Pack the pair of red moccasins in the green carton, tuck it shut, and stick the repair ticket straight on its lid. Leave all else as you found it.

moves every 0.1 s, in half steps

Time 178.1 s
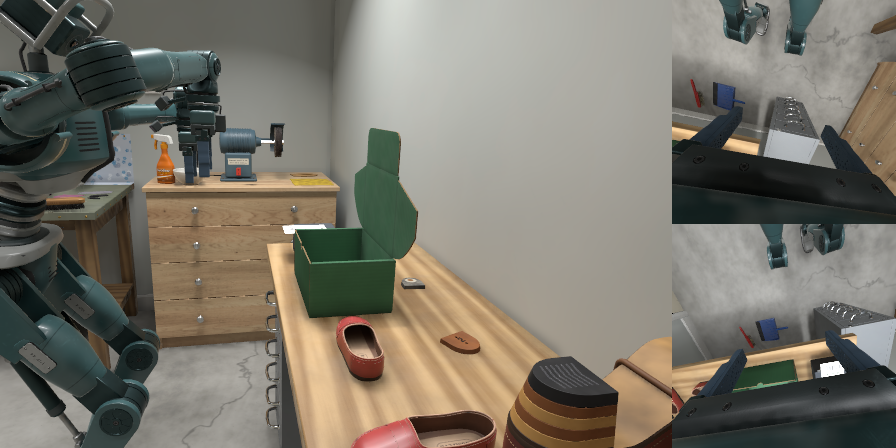C515 R431538488501600500477500597110e418492414 L402551553499600500477500597110e375507623

hold
B501499500
B502496501
B503492501
B505488502
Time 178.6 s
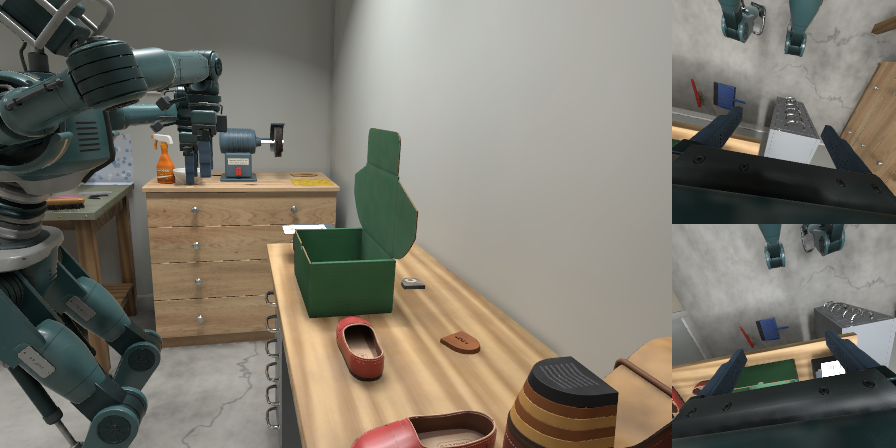C515 R432538487501600500477500597110e419492413 L403551552499600500476500597110e376507622

B508485503
B510482504
B511478504
B512475504
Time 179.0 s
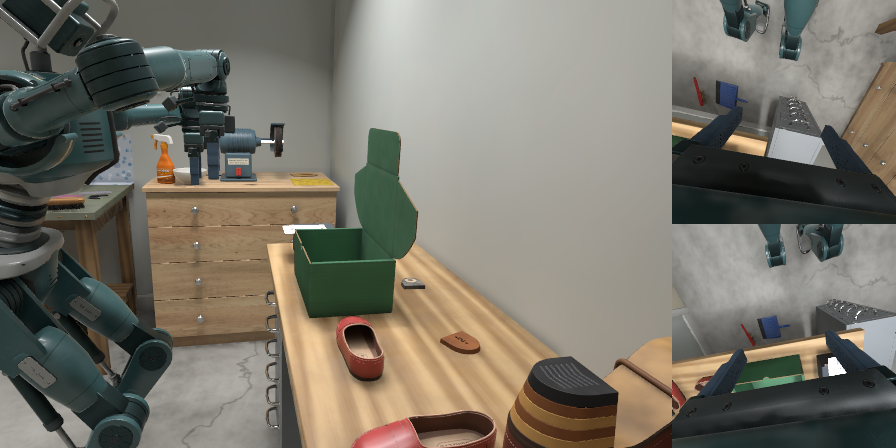C515 R438538482501600500476500597110e426492407 L408551546499600500475500597110e381507616

B513472505
B515470505
B516468506
B517466506
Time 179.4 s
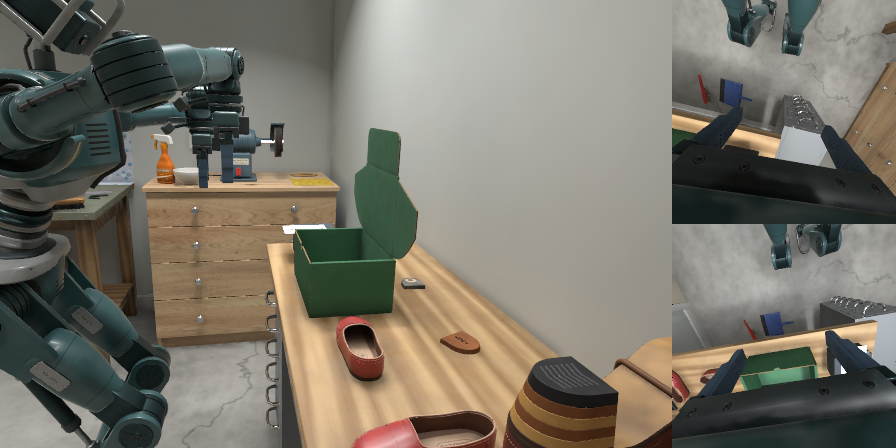C515 R447538472501600500474500597110e437492398 L416551536499600500474500597110e388507605

B518464507
B518463507
B519462507
B519462506
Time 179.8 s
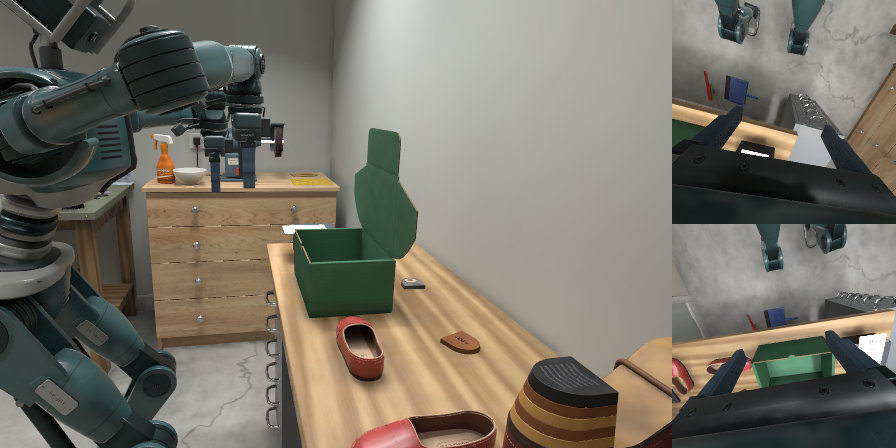C515 R460538461501600500472500596110e451492386 L427551524499600500472500596110e398507593

B519462506
B518463507
B518463507
B518465506
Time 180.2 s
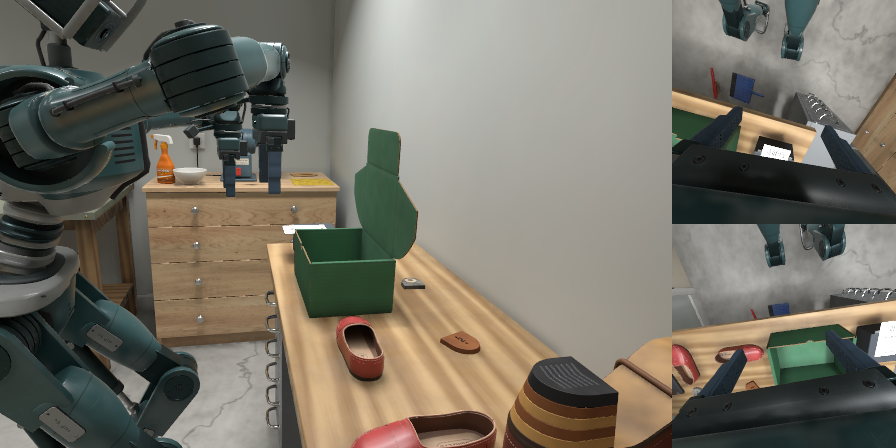C515 R472538449501600500470500596110e465492374 L439551511499600500470500595110e408507580

B517466506
B516468506
B514470506
B513473505
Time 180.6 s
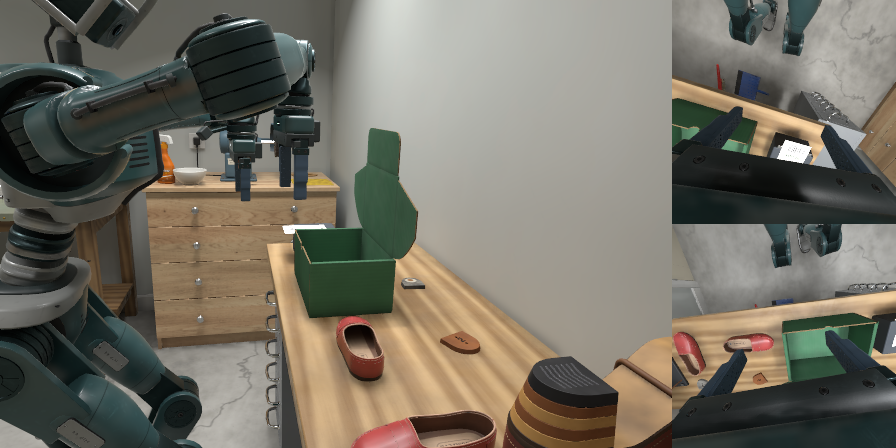C515 R484538439500600500469500595110e477492364 L449551501499600500468500595110e416507569

B512476504
B511479504
B509482503
B507485503
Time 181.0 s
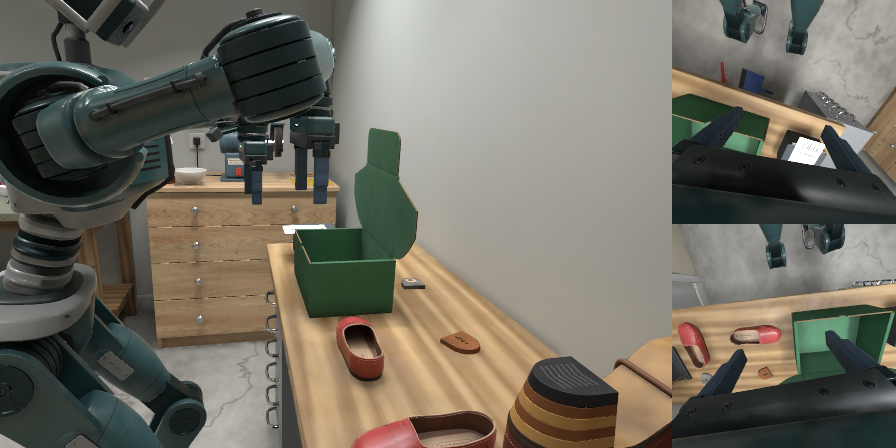C515 R491538433500600500468500595110e486492358 L456551494499600500467500594110e423507562

B505489502
B504493501
B502496500
hold
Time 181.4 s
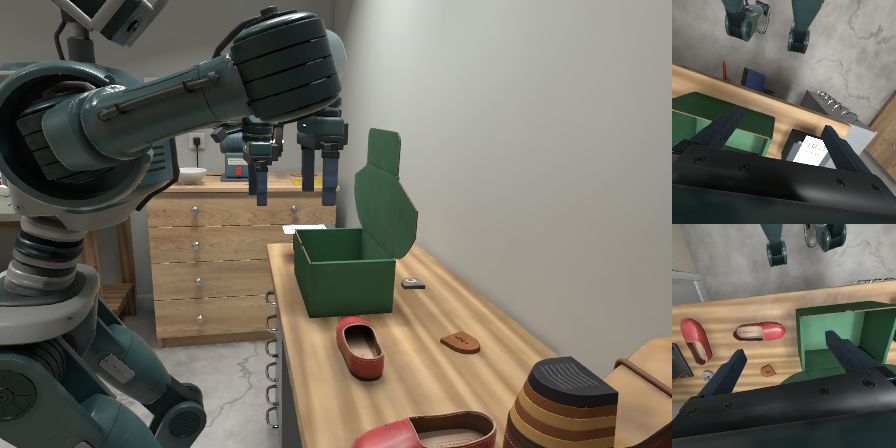C515 R494538431500600500467500594110e489492356 L458551492499600500467500594110e425507559

hold
hold
hold
hold
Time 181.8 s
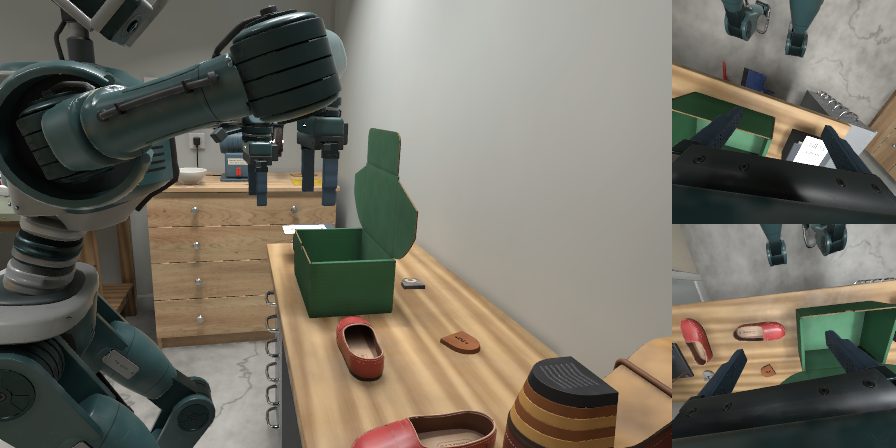C515 R494538431500600500467500594110e489492356 L458551492499600500467500594110e425507559

R518522463498500500487 L516488524500500500480
R539542425496502499474 L532478550500500500460
R547550410496502499500 L539474557
R545550412496500499473 L539474555500500500460
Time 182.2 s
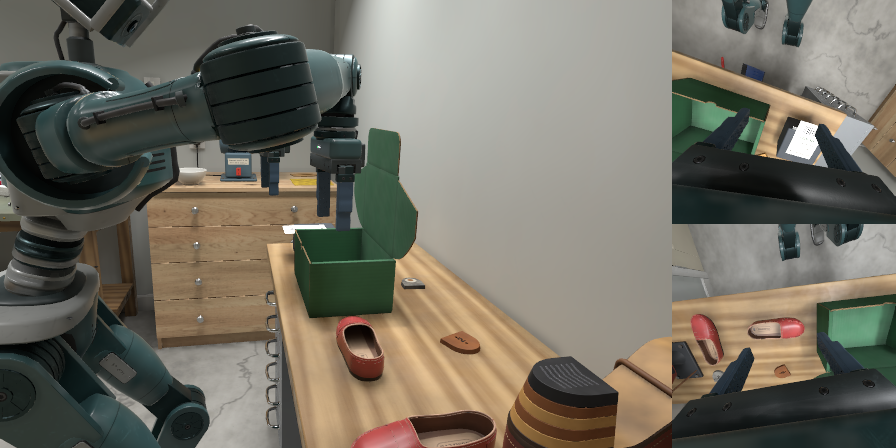C515 R502546415501600498468502595084e485498345 L465547501499600500467500594088e421507561

R545550412494502499500e464526441 L537474557502500500460
R547550412493502497478 L538474559502500500460
R547550412 L540474561502500500460
R545550414496500499483 L544472564500500500465
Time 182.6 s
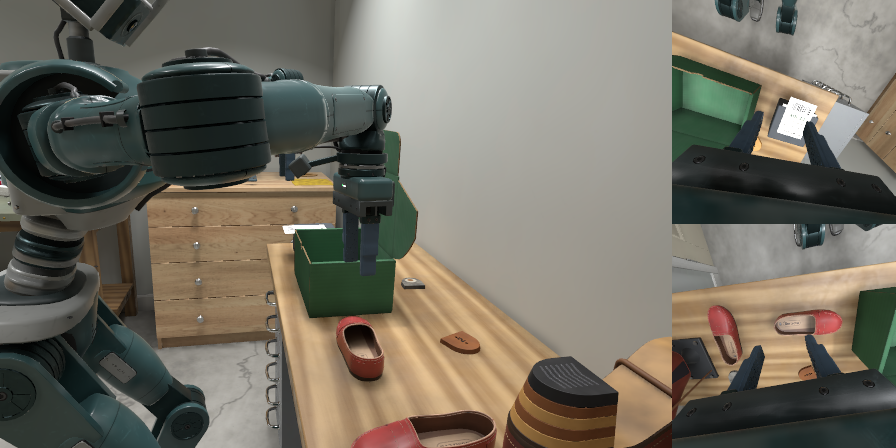C515 R512558396502600494468506595053e477504333 L474541515499600500467500594052e418505563

R545550414494502499500 L550466571e494468499
R545548414494502499487 L550466573e499468496
R545548412495502497500 L532478548e503482495
R547550414495502497500 L511494517
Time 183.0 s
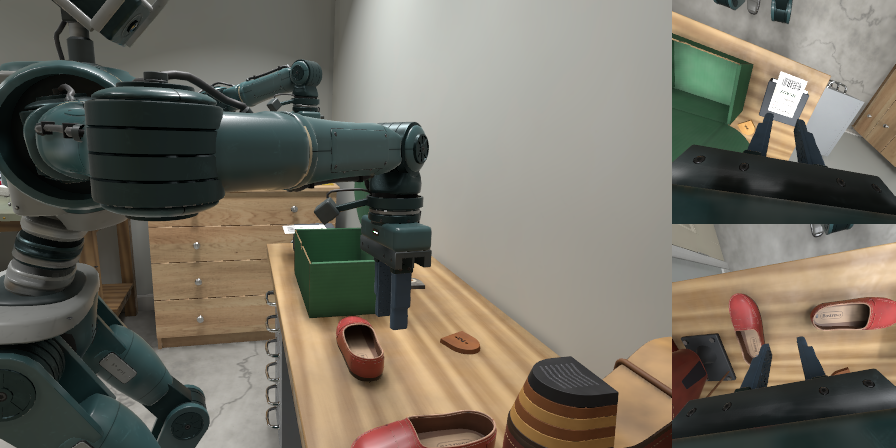C515 R521567379503600491469510595036e470509326 L482535527499600500467500594030e418500562

R545550412494502499500
R545548414494500499500
R547548414495500497500
R542546419495502497500
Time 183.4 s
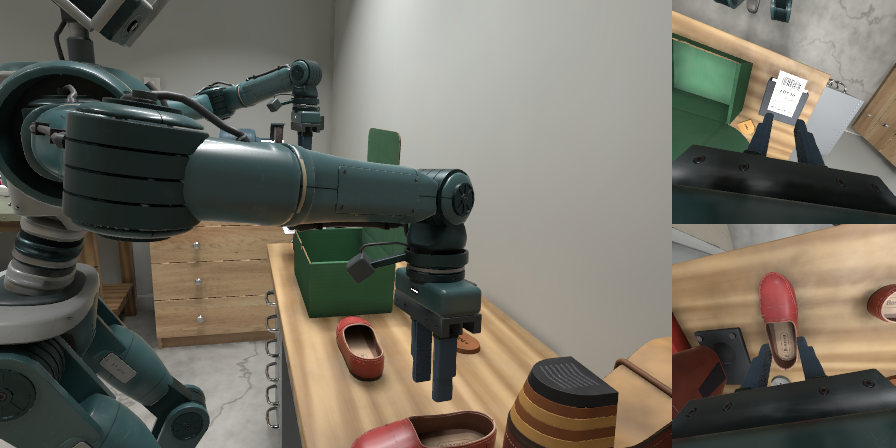C515 R532579357504599486470515594036e467512324 L482535527500600500467500594030e418500562

R525528450
hold
R502498502 L500500500
hold
R500500502
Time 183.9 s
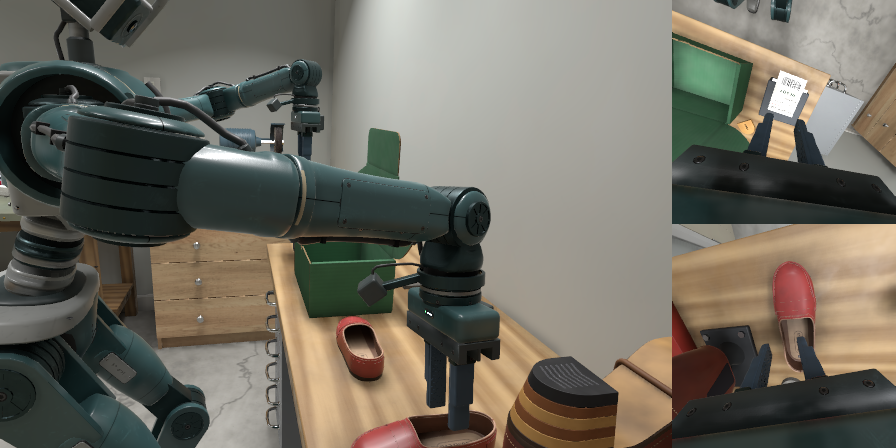C515 R534582352505599485471516594036e467512324 L482535527500600500467500594030e418500562

hold
hold
R500500500
R500504500
R503522495500504500500e507498503
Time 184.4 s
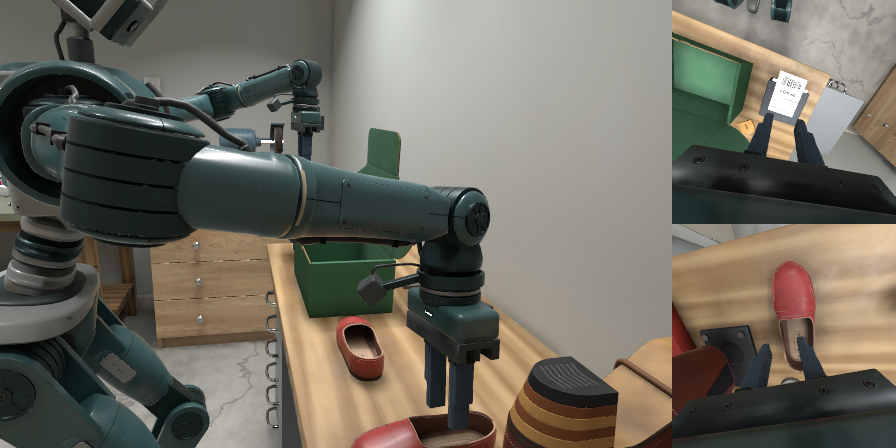C515 R534582353505599485471516594036e467512324 L482535527500600500467500594030e418500562

R505540491500508500500e509502507
R504544489500508500500e509506507
R503542491
R503538493
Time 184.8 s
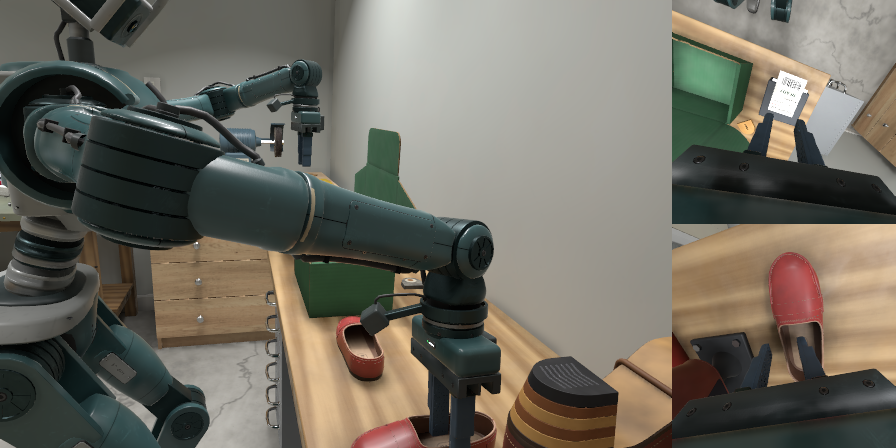C515 R535591351504599485475516596036e469513325 L482535527500600500467500594030e418500562

R501536496
R501522496
R500508498
R500508498500500500464
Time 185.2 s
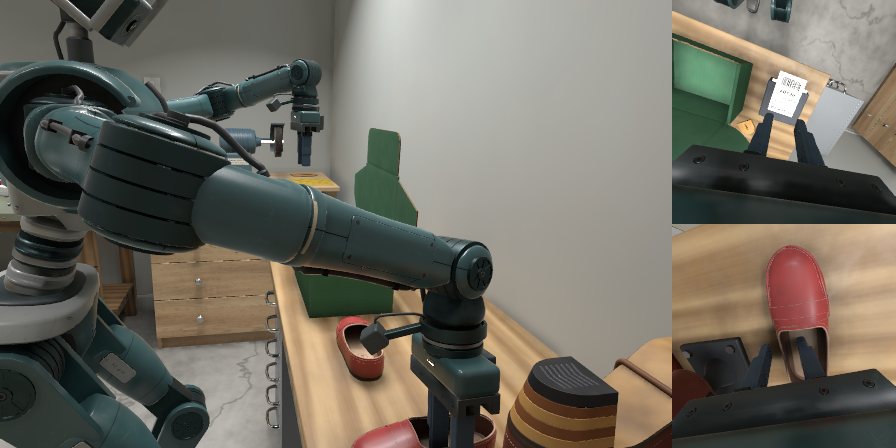C515 R535595350504599485475515596036e470514326 L482535527500600500467500594030e418500562

hold
hold
hold
hold
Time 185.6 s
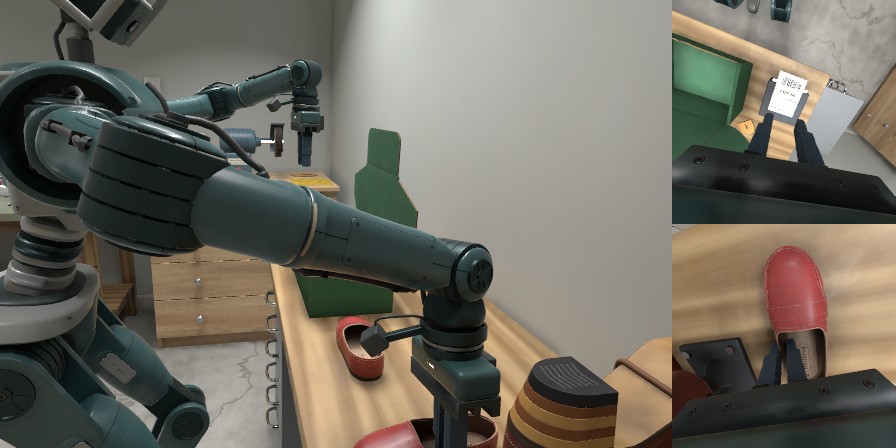C515 R535595350504599485475515596009e470515326 L482535527500600500467500594030e418500562

hold
hold
hold
hold
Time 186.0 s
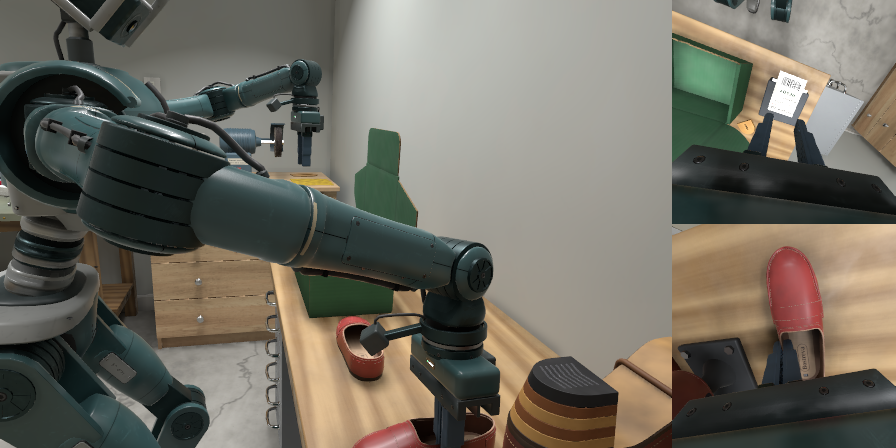C515 R535595350504599486474514596001e470515326 L482535527500600500467500594030e418500562

hold
hold
R495480507496506499500
R487454520498510498500
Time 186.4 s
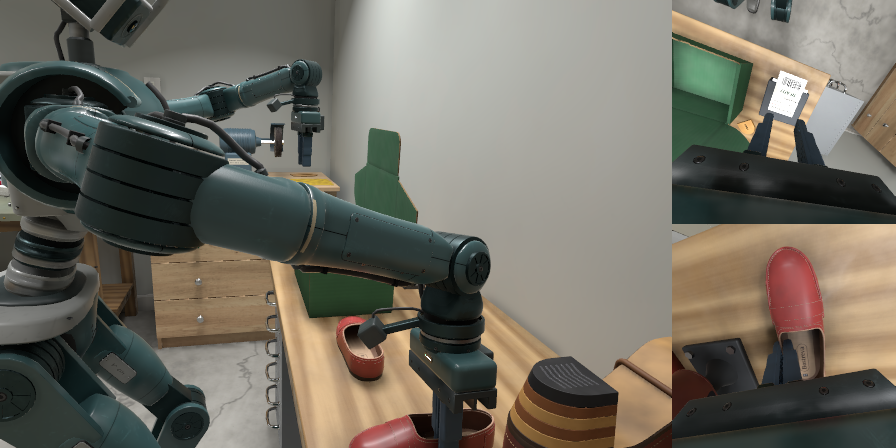C515 R534592352504599485477516596001e469514326 L482535527500600500467500594030e418500562

R475442546502518498500
R463444564502528500500
R459448577502534500500
R458452583502536500500
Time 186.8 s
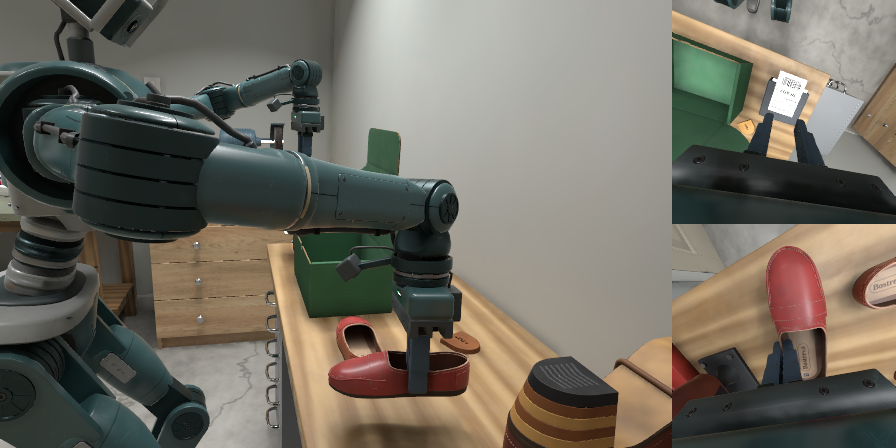C515 R526580366502599486499514599001e469512325 L482535527500600500467500594030e418500562

R457454588504538499500
R460454591504538497500e524482523
R464456593504538497500
R468460594504538499500
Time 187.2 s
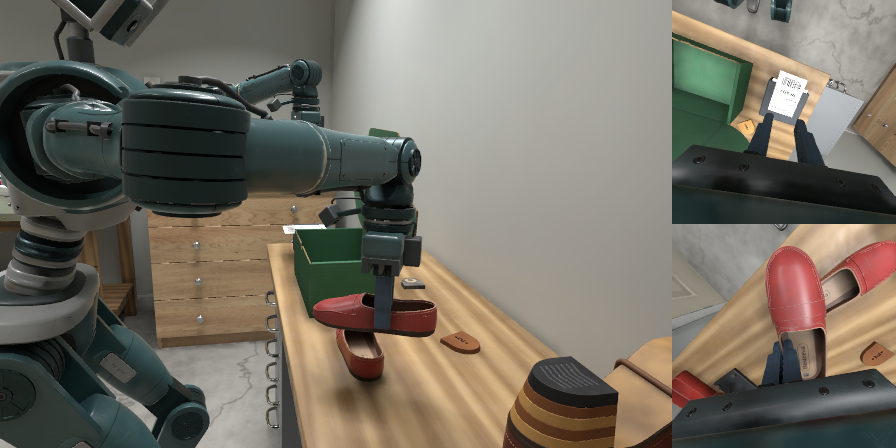C515 R518571387501599489527511596002e474509330 L482535527500600500467500594030e418500562

R470462596504538499500
R471464598504536499500
R473468599504536499500
R477472601504538497500e542480564
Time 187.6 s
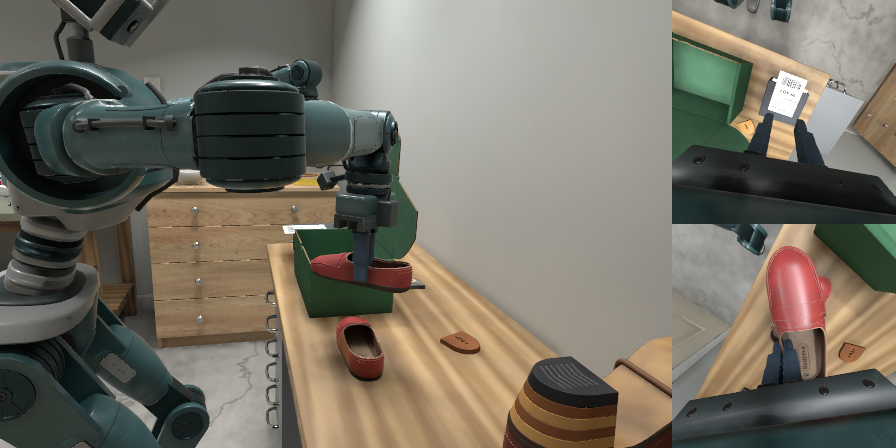C515 R512563408499600491552508585001e483506341 L482535527500600500467500594030e418500562

R482476604504538497500e542478572
R484480604504538497500e538484577
R486486605504538497500e535488584
R490490607506538497500e530490586
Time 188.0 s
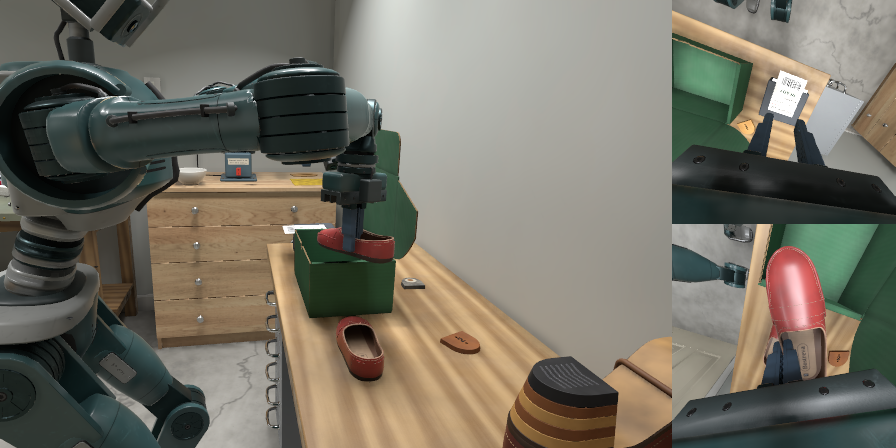C515 R509559431499600494575505566001e492502358 L482535527500600500467500594030e418500562

R493496608506538497500
R494502606504538497500
R497508608504538497500
R501512607504538497500
